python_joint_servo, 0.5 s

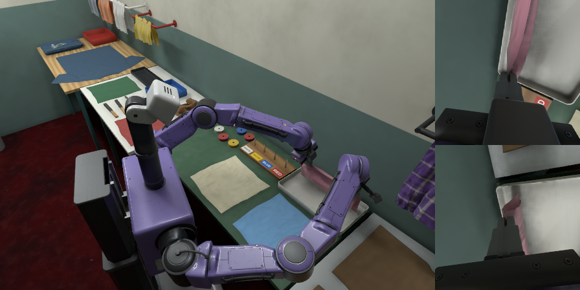R joints 100 30 95 62 -69 -90 -46, 715 -187 116, 45 13 -88, -85 -24 -47, 2. L joints 136 -14 28 60 -16 -68 -13, 659 16 115, 45 13 -88, -85 -24 -47, 2. Torso joints 544. Base. Camera 45 -634 887, 25 73 -63, 94 -35 -3
right.servo_j([1.742, 0.527, 1.652, 1.091, -1.197, -1.569, -0.804])
right.gripper.move(0.002)
left.servo_j([2.365, -0.249, 0.487, 1.047, -0.281, -1.183, -0.235])
left.gripper.move(0.002)
torso.move(0.544)
base.move(0.000, 0.000, 0.000)

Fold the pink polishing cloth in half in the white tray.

right.servo_j([1.708, 0.694, 1.613, 1.365, -1.245, -1.509, -0.713])
right.gripper.move(0.001)
left.servo_j([2.435, -0.241, 0.533, 1.272, -0.397, -1.055, -0.122])
left.gripper.move(0.001)
